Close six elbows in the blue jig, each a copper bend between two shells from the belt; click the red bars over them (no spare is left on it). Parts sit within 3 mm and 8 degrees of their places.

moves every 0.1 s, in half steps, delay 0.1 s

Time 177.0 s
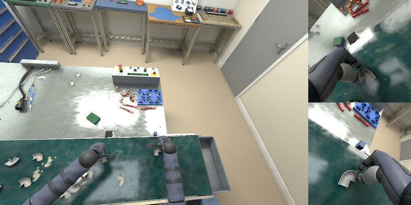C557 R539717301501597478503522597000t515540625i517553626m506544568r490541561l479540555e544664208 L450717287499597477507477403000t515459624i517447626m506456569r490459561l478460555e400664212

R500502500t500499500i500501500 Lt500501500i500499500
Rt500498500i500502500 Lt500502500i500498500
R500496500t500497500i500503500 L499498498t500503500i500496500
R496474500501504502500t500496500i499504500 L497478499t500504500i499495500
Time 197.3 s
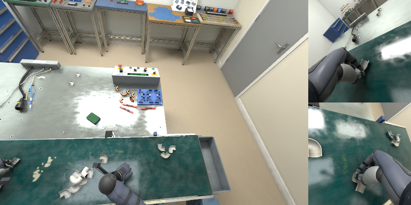C557 R481716262487597481561523576000t515540624i516554625m506544574r490540566l478539559e534681202 L333716271491598520538522410000t515462624i517447626m507456574r490460566l479461559e327667161

R528464532500440500500t500505499m500500497r500500497l501500498 L599460469500538500500t500496499m500500497r500500497e482472481
R538474541500430500500m500500497r500501498l501501498 L619476463500544500500i500503499m500500497r500499498l500499498
R539484544501428502500 L624488461500546500500r500499498
R538490547501428502500 L627498462499546498500l500500499
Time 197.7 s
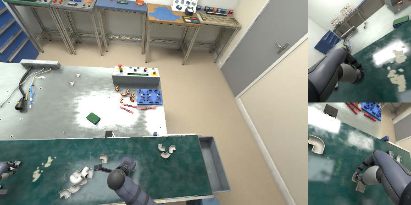C557 R486708269496597478526523594000t515541624i517554626m507544569r490540562l479540556e541674204 L352707266496597522515523404000t515461624i517449625m507456569r490460562l479460556e324662158

R538494547500428500500 L625500463499546498500
R538500545501428502500 L626500460499546498500
R539506544501428502500 L626500460499546498500
R541510544501430502500 L627500462500546500500
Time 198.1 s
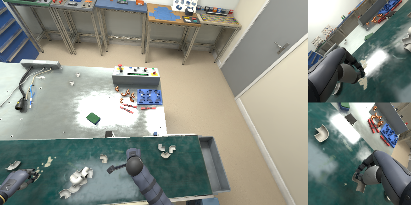C557 R495707279508597478473523593000t515541624i517554626m507544568r490541561l479541555e547668204 L380706257504597522481522404000t515461624i517449625m507456568r490459561l478460555e325664159

R539516543501430502500 L625500463500546500500e523518536
R533516539503436501500 L625500463499546498500e528518543
R525514531503444501500 L623500463499546498500e534524547
R519512520502460499500 L623504463500544500500e542528550
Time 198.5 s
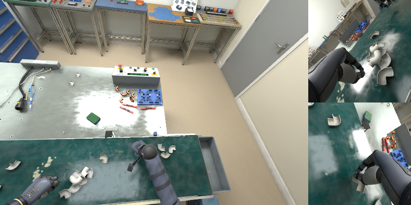C557 R504710288517597485430522567000t515541624i517554626m507544568r490541561l479541555e544664208 L409706249511597519449522417000t515461624i517449625m507456568r490459561l478460555e330669166

R512506513502476499500 L622508461500544500500
R507502506 L611514466499540498500
R503500501 L592520472499534498500
R500500500500498500500 L563518481499524498500
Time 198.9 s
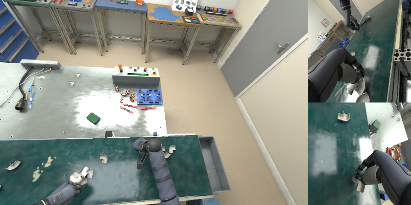C557 R507711292519598490417522552000t515541624i517554626m507544568r490541561l479541555e540661211 L435708241517598514425522438000t515461624i517449625m507456568r490459561l478460555e341675177

L539512489500514500500
L517506493500506500500
hold
hold
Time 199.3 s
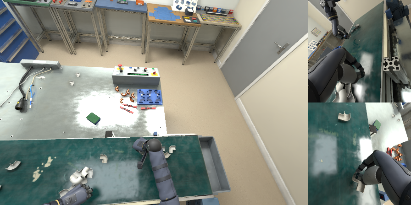C557 R507711292519598490417522551000t515541624i517554626m507544568r490541561l479541555e540661211 L445711238519598512418522448000t515461624i517449625m507456568r490459561l478460555e346677182

hold
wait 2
R502500499
hold
R502500499
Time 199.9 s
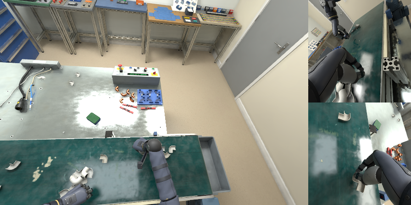C557 R507711292520598490417522551000t515541624i517554626m507544568r490541561l479541555e540661211 L445711237519598512418522448000t515461624i517449625m507456568r490459561l478460555e346677181

hold
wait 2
R500506500 L494490507503496497500t500498499i500502499
R500514500 L485476517505490491500t500501500i499498500m500500502r500500502l501500502
R500518500t501505499r500500499 L466460529508478484500t500505500i499492500m500500505r500502503l500500503
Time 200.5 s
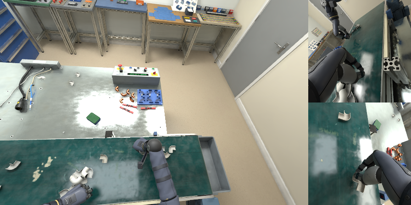C557 R507712292520598490417522551000t515541624i517554626m507544568r490541561l479541555e540661211 L445710238520597513419523447000t515461624i517449625m507456568r490459561l478460555e346677181

R500518500 L446450543512466476500t500506500i499491500m500500505r500502503
R497514499 L422454553512458471500r500500502l500500502
R497510499t501503499i500496499 L401464555511452468500r500500502
Rt500501500i500499500 L385476546505452470500r500499501
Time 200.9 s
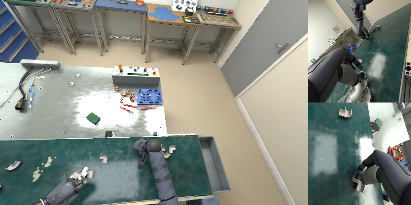C557 R507716292520598490417522551000t515541625i517554626m507544568r490541561l479540555e539663211 L434701248531592526438540432003t515466624i516440625m507456574r490461564l478460558e339677172

R500504500t500499500i500501500 L378486534503456475500r500499501l500501501
Rt500498500i500502500 L374492519499460481500
R499496498500502500500t500497500i500503500 L371496507495464487500
R496476500500506500500t500496500i500504500 L372500504491468493500
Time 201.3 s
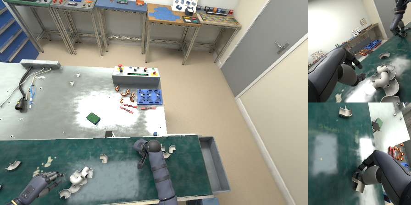C557 R507717292520598490417522551000t515539625i516555626m507544568r490541561l479540555e539663211 L407696256537584539473550418004t515467624i516439625m507456574r490460566l478461560e331676156

R487456499500514500500t500494500i499505500m500500502r500500502l500500502 L373506506488472498500
R458448498500538500500m500499503r500500503e512488502 L374508514486476503500
R428454497499562498500m500499504r500501503 L376510520484476509500
R408468496499570498500m500500502r500500502l500500502 L378512528483478511500
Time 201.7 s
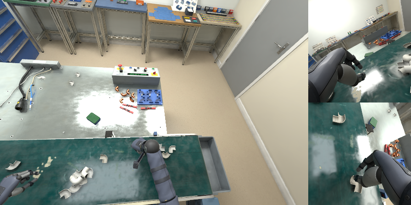C557 R503709291518598487426522563003t515534625i516560626m507543570r490541563l479540556e541661211 L379697257530587540493544410004t515467624i516439625m507456574r490460566l478461560e323665146

R401482495500572500500m500500502r500500502 L379518536482480514500
R400492493500574500500m500501502 L381520542483480518500
R400498493500576500500r500499501l500499501 L387524541484482519500
R400504493500574500500 L401528538486484519500
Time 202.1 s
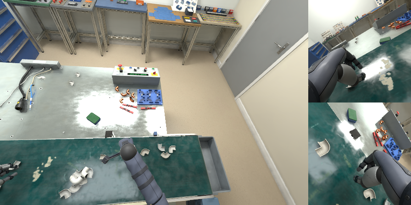C557 R481704290509597479469523592005t515533625i515561626m507543574r490541565l478540558e532662214 L351701264515594532504531405004t515467624i516439625m507456574r490460566l478461560e321659150

R403508494500572500500 L418530531487488516500
R412512495502566499500l501499501 L442524521492490512500
R424514494502556499500 L465514514497494508500
R448512495500540500500 L485506506498498505500
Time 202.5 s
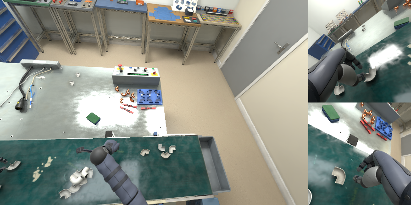C557 R460706289497597478522522595005t515533625i515561626m507544574r490540566l478539559e512663217 L332707271502597523510523403004t515467624i516439625m507456574r490460566l478461560e323661157

R471508497500524500500
R488504498500512500500
hold
hold
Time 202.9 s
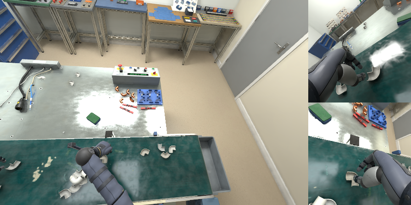C557 R451708288492597479542522588005t515533625i515561626m507544574r490540566l479539560e501661217 L330708272500597522511522403004t515467624i516439625m507456574r490460566l478461560e324662158

hold
R508524499500504500500 L511484489500492500500
R514546498500508500500 L519472477500482500500
R513542499 L524492473501480502500
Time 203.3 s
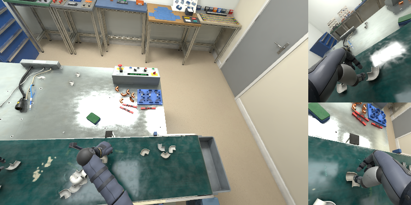C557 R452712288492597479544522587005t515533625i515561626m507544574r490540566l479539560e501662216 L331706270499597522515522404004t515467624i516439625m507456574r490460566l478461560e324661157

R504524500 L524518475501482502500e498504486
R500516500 L514518486
R497510499t500506500i501494500 L503506497500496500500
R500506500t500507500i501493500
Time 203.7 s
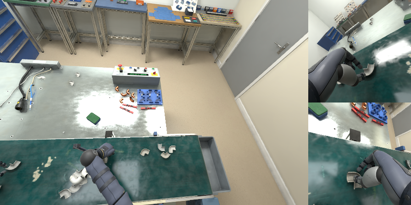C557 R454717288492597479545522587005t515533625i515561626m507544574r490540566l479539560e501665215 L335707266496597523525523406004t515467624i516439625m507456574r490460566l478461560e323661154

R500504500t500507499i501493499
Rt500506499i501494499
R499502498t500505498i501494498m500500499l500501499
Rm500500497r500501498l500500498
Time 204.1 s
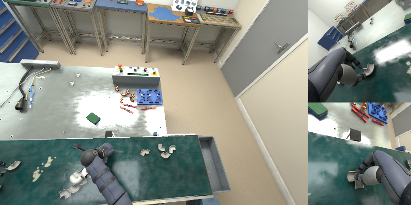C557 R453717288492598479545522587000t515540625i516554626m507544574r490540566l479539560e500665215 L335708266496597523525523406004t515467624i516439625m507456574r490460566l478461560e323662154

R502498499t501505498i501494498r500500497l500500497
R504478500498498501500t501505499m500500497r500500497
R514456498500492500500m500500497r500500497l500501498e530484510
R552450496500474500500i500495499r500501498
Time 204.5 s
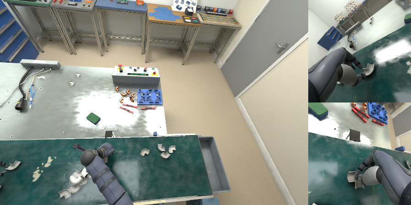C557 R454714288492597479543523587000t515540624i517552626m507544571r490540563l479539557e501665215 L335708266496597523525523406004t515467624i516439625m507456574r490460566l478461560e323662154

R592460493498454501500
R615476490498446501500
R623488489501444502500
R623494489499444503500
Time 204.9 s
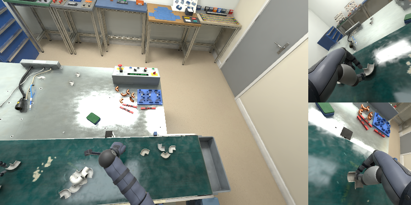C557 R474707286500597477512522597000t515540625i516552626m507544569r490541561l479540556e523665215 L335708266496597523525523406004t515467624i516439625m507456574r490460566l478461560e323662154

R621498490498444501500e608492463
R621504490500444500500
R620510488500444500500
R608516489498450501500
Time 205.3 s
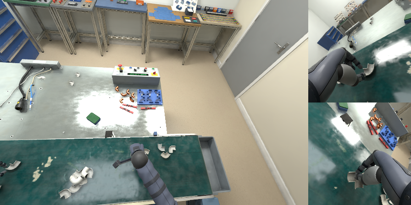C557 R502707284509597479470522593000t515539625i516552626m507544569r490541561l479540556e547665206 L335708266496597523525523406004t515467624i516439625m507456574r490460566l478461560e323662154

R591520491500458500500
R563518496500470500500
R538512498500482500500
R516506498500492500500
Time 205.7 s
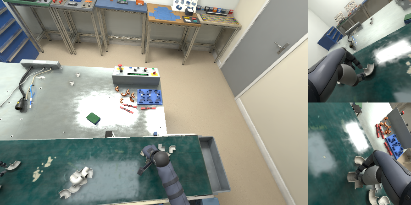C557 R520711283514597482445522581000t515540625i516552626m507544569r490541561l479540556e557664200 L335707266496597523525523406004t515467624i516439625m507456574r490460566l478461560e323662154

hold
hold
R500508500 L502504499
R500516500 L502512499
R500520500 L499528498
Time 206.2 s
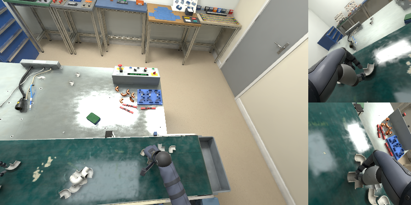C557 R521712282514597483444522580000t515540625i516552626m507544569r490541561l479540556e558664199 L335708266496597523525523406004t515467624i516439625m507456574r490460566l478461560e323662154

R500518500500498500500 L499540498
R500514500 L500536500
R500510500t501504499i501497499m500500499l500500499 L500524500
R500506500t500501500i500499500m500500499l500500499 L500514500
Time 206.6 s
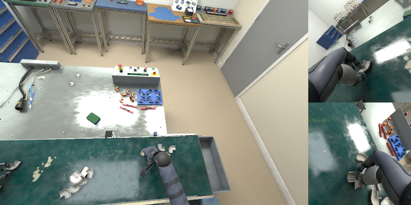C557 R521716282515597483443522579000t515540625i516552626m507544569r490541561l479540556e557666199 L335715266496597523525523406004t515467624i516439625m507456574r490460566l478461560e324665154

R499504498t500499500i500501500m500500501l500500501 L502508499t500497500i500503500
Rt500499500i499503501m500500501l500500501 L502506499i500504500
R500498500t500498499i499505500 Lt500497500i500504500
R500488500t500497499i499506500 Lt500497500i500504500
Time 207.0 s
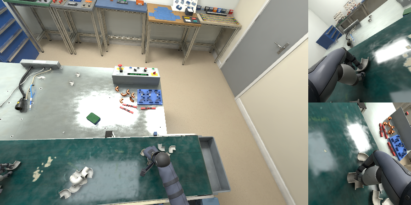C557 R521717282515597483443522579000t515537625i517552626m507544569r490541561l478540556e557666199 L335717266496597523525523406001t515465624i516442625m507456574r490460566l478461560e325666154

R500478500t500494500i499509500m500500502r500500502l500500501 Li501504500
R500466500t500496500m500500504r500499503l500500502 Lt500497500i501505500
R500458500t500499500i499506499r500499503 L500496500t500497501
R500460500l500500502 L503478501i500503500
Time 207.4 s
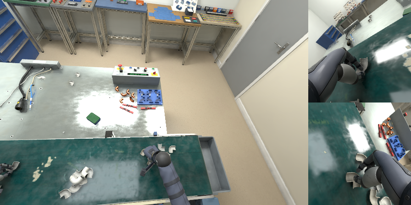C557 R521712282515597483443522579004t515532625i516559626m507544571r490540563l478540557e558665199 L335718266496597523525523406000t515462624i517446626m507456574r490460566l478461560e325666154

R500470500m500500501r500500502 L512458502500504500500t500496500
R500482500l501499501 L545454505499514498500t500495498i500506498l501500499
Rl501499501 L580460511500524500500t501494498i501506498m500500497r500500498l501499498
L604472516500528500500t501495499i501504499r500500497l501500497
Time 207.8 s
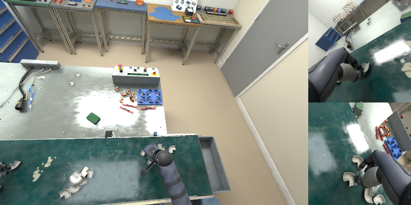C557 R521706282515597483443522579005t515533624i515561626m507544574r490540565l478540559e558662200 L340710266498597523521523405000t515460625i517449625m507456574r490460566l479461560e324664155

L613484519500530500500t500496499i500501500l500500498
L615494518500530500500m500500501r499500500l500500501
Ri500499500 L614498516500530500500t500494498i500503499l500500501
L614500516500530500500t501493498i501504498m500501500l500499500
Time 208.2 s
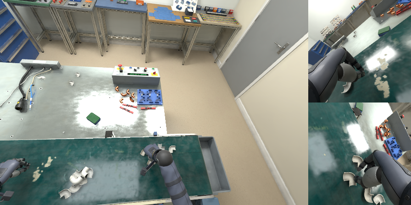C557 R521706282515597483443522579005t515533625i515561626m507544574r491540566l479539560e558662200 L364706270502597523499523403000t515461625i517449625m507456571r490460563l479461557e329668163

L613498517500530500500m500500498r500500499l500500499e535516550
L613500517500530500500t500496499i500501499m500500499
L615502518499530498500t501498499i500498500m500500501r500500501l500500501
L615506518499530498500t500497499m500500502
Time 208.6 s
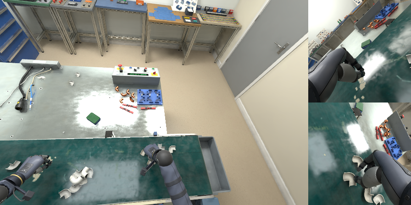C557 R521706282515597483443522579005t515533625i515560626m507544574r491540566l479539560e558662200 L390706274507597521477522405000t514461625i517450625m507456571r490460563l478461557e337673174

L611508518502530499500m500500502r500500502l501500502
L600514513502526499500i500499500
L584518511500522500500m500500501
L559516508500516500500
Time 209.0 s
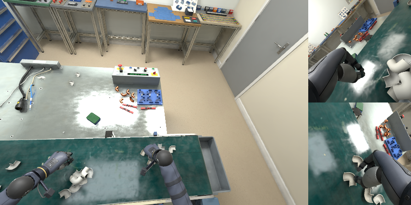C557 R521706282515597483443522579005t515533625i515560626m507544574r491540566l479539560e558662200 L414709278512597519456522413000t514462625i517450625m507456573r490460565l479461559e349677185

L535510505502510499500
L513504501
L502502499
Lr500500501
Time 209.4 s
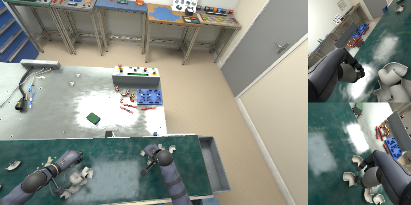C557 R521706282515597483443522579005t515533625i515560626m507544574r491540566l479539560e558662200 L423711280513597519449523417000t514462625i517450625m507456574r490460565l479461559e354678189

hold
hold
hold
Li500498500
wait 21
Lt501497499
hold
Lt500497499
hold
Li500499500
Lr500500499
hold
hold
hold
hold
R489496494 L492490497502496499500i499498500
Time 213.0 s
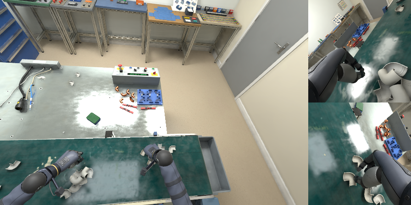C557 R521706282515597483443522579005t515533625i515560626m507544574r491540566l479539560e558662200 L423711279513597519449523417000t514462625i518450625m507456574r490460565l479461559e354678189

R471492488503498503500 L481478495505488496500t500500499i499495501
R445488477507494506500 L459462489509478494500t500505499i499490501r500500501
R422484467509490507500e504508494 L435452483512468493500t500507499i498486501m500500501
R399486459510490509500e498512494 L411460478513462490500i499489500
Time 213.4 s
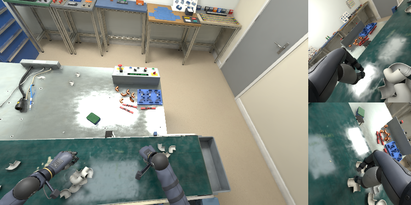C557 R512704279512598487440518578005t515533625i515560626m507544574r491540566l479539560e559663199 L417705278514596525461528413000t514464624i517446626m507456574r490460566l479461559e351678185

R387490455511488511500e488520498 L393474476511460491500t500503500
R382494453512486513500 L384486480506462493500i500499499
R382500453512488513500 L381496483500466494500e451482442
R382502453510488513500 L381502483497470497500t500499500e454472450
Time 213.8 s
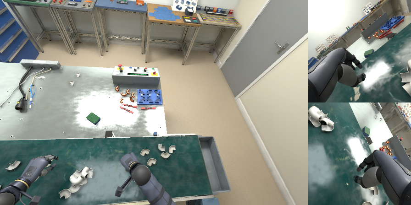C557 R487702269505600496432506573005t515533625i515560626m507544574r491540566l479539560e557667198 L393700273511593535490536407006t514469624i516438625m507456574r490460566l479461559e340679171

R382502453510486513500 L383506482494472500500e458470454
R384500452510488513500 L384510484492474501500
R384502452510488513500 L383512487490478502500
R384506454510486515500 L383516489488480503500
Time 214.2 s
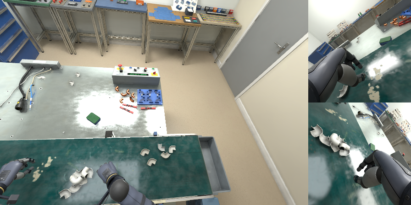C557 R460702259495600504425494566005t515533625i515560626m507544574r491540566l479539560e548674200 L366701270504595532509532406005t514468624i516439625m507456574r490460566l479461559e331673161

R386512453510488515500 L385520488488480503500
R397520459508490514500 L399522489491482504500
R415524465506490510500 L414520489491484504500
R441520476506492509500 L439516492493490503500
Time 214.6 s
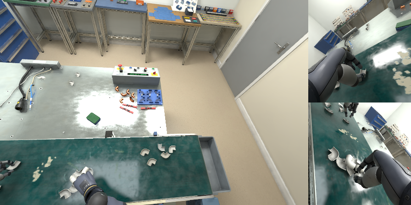C557 R436705249484598510421482558005t515533624i515560626m507544574r491540566l479539560e535682200 L342706267499597525522524406005t514468624i516439625m507456574r490460566l479461559e325666155

R466514486 L464508497497494503500
R486506493501498504500 L487504499
hold
L500500500498500501500
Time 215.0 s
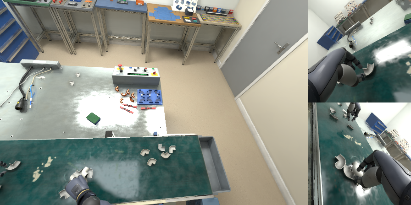C557 R429708247481597511420478556005t515533624i515560626m507544574r491540566l479539560e530686199 L335708266496597522526522406005t514468624i516439625m507456574r490460566l479461559e324665154

hold
hold
R503524503500502500500 L502504499502498499500
R506546504 L502510499503496501500
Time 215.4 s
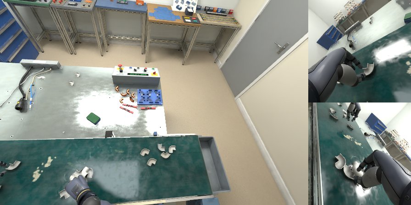C557 R429708247480597511420477556005t515533624i515560626m507544574r491540566l479539560e530686199 L335708266496598522526522406005t514468624i516439625m507456574r490460566l479461559e324665154

R505542502 L502526499
R503526501 L502538499
R502516499 L500536500
R500510500t500505500i500495500 L500526500
